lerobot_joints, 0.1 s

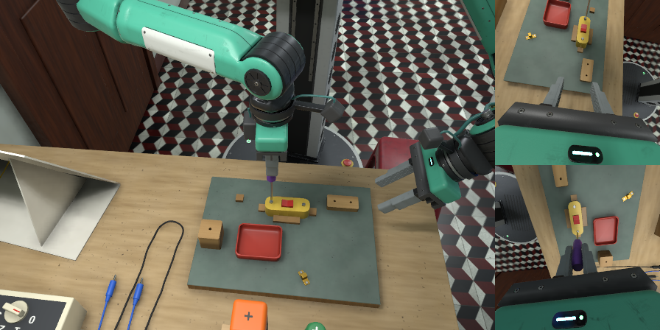R joints 79 5 -88 83 -101 89 -28, 561 92 163, 0 0 -100, 96 27 0, 16. L joints 9 42 -7 106 -100 85 -58, 519 293 102, 14 -65 -75, -98 -21 0, 48. Torso joints 701. Camera 993 222 700, -59 -24 -77, -33 94 -4
{"right_j1.pos": 78.6, "right_j2.pos": 5.4, "right_j3.pos": -88.5, "right_j4.pos": 83.5, "right_j5.pos": -101.2, "right_j6.pos": 89.1, "right_j7.pos": -27.7, "right_grip.pos": 14, "left_j1.pos": 9.2, "left_j2.pos": 41.7, "left_j3.pos": -6.8, "left_j4.pos": 106.3, "left_j5.pos": -99.9, "left_j6.pos": 84.7, "left_j7.pos": -57.7, "left_grip.pos": 44, "t1.pos": 701.5}

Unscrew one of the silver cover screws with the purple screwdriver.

{"right_j1.pos": 77.5, "right_j2.pos": 5.3, "right_j3.pos": -86.9, "right_j4.pos": 83.3, "right_j5.pos": -102.5, "right_j6.pos": 90.3, "right_j7.pos": 1.5, "right_grip.pos": 0, "left_j1.pos": 9.2, "left_j2.pos": 41.7, "left_j3.pos": -6.7, "left_j4.pos": 106.3, "left_j5.pos": -99.9, "left_j6.pos": 84.7, "left_j7.pos": -57.7, "left_grip.pos": 44, "t1.pos": 701.5}
